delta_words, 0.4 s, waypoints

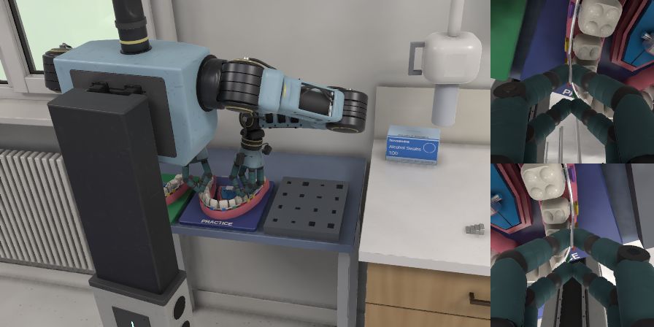R -66 829 1267, -20 96 -18, 76 4 -65, 0, tips 18 -5 129, 19 5 130, -19 5 130, -19 -6 130. L -202 828 1306, 9 96 -25, 98 -4 19, 0, tips 19 3 131, 19 -6 131, -19 -6 131, -19 5 131. Base. Camera 913, -4 50 86, 100 8 0

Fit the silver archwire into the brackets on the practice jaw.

R up 2 away 1 tipaway 0 open 2t500494500i500505500m500506500r500494500 L up 2 tipaway 0 open 2t500506500i500494500m500494500r500506500 B500500500
